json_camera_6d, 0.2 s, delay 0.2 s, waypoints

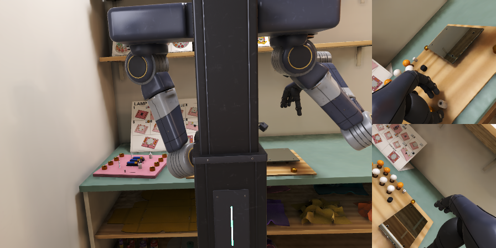R 432 -63 1189, 3 94 34, -22 -32 92, 96, tips 15 -12 123, 21 106 124, 4 106 125, -13 107 122, -28 104 102. L 238 157 1190, 6 98 20, -32 21 -92, 31, tips 15 -24 125, 24 -69 125, 7 -69 125, -10 -40 66, -21 -39 60. Base. Camera 460, -6 -98 -20
{"right": {"position": [0.432, -0.063, 1.189], "rotation": [-0.975, 0.103, -0.199, -0.222, -0.322, 0.920], "gripper": 0.096, "thumb": [0.015, -0.012, 0.123], "index": [0.021, 0.106, 0.124], "middle": [0.004, 0.106, 0.125], "ring": [-0.013, 0.107, 0.122], "little": [-0.028, 0.104, 0.102]}, "left": {"position": [0.238, 0.157, 1.190], "rotation": [0.945, 0.006, -0.326, -0.320, 0.208, -0.924], "gripper": 0.031, "thumb": [0.015, -0.024, 0.125], "index": [0.024, -0.069, 0.125], "middle": [0.007, -0.069, 0.125], "ring": [-0.010, -0.040, 0.066], "little": [-0.021, -0.039, 0.060]}, "base": [0.000, 0.000, 0.000]}

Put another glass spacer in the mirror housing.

{"right": {"position": [0.431, -0.063, 1.189], "rotation": [-0.976, 0.097, -0.193, -0.214, -0.318, 0.924], "gripper": 0.096, "thumb": [0.015, -0.012, 0.123], "index": [0.021, 0.106, 0.124], "middle": [0.004, 0.106, 0.125], "ring": [-0.013, 0.107, 0.122], "little": [-0.028, 0.104, 0.102]}, "left": {"position": [0.240, 0.178, 1.194], "rotation": [0.943, 0.015, -0.334, -0.329, 0.209, -0.921], "gripper": 0.016, "thumb": [0.015, -0.032, 0.125], "index": [0.024, -0.061, 0.125], "middle": [0.007, -0.062, 0.125], "ring": [-0.010, -0.040, 0.065], "little": [-0.022, -0.040, 0.059]}, "base": [0.000, -0.001, 0.000]}
